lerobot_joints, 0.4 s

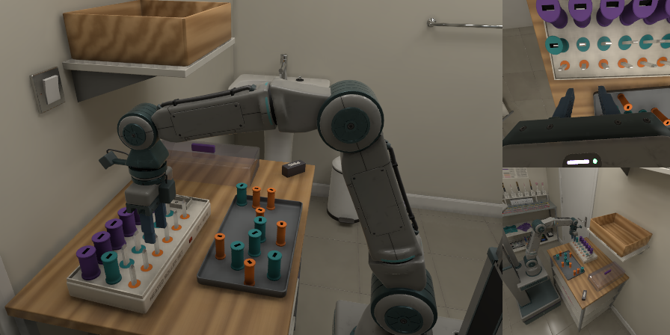R joints 4 17 8 87 -2 76 4, 554 14 970, 1 0 -100, -1 -100 0, 42. Torso joints 334. Base. Camera 234 599 1450, 18 -87 -46, -98 -21 1
{"j1.pos": 4.4, "j2.pos": 16.6, "j3.pos": 7.6, "j4.pos": 86.9, "j5.pos": -2.1, "j6.pos": 76.3, "j7.pos": 3.8, "grip.pos": 38, "t1.pos": 333.7, "forward.pos": 0.0, "left.pos": 0.0, "turn_left.pos": 0.0}

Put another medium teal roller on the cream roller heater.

{"j1.pos": 9.5, "j2.pos": 5.7, "j3.pos": 5.0, "j4.pos": 106.0, "j5.pos": -0.6, "j6.pos": 68.5, "j7.pos": -2.7, "grip.pos": 38, "t1.pos": 333.7, "forward.pos": 0.0, "left.pos": 0.0, "turn_left.pos": 0.0}
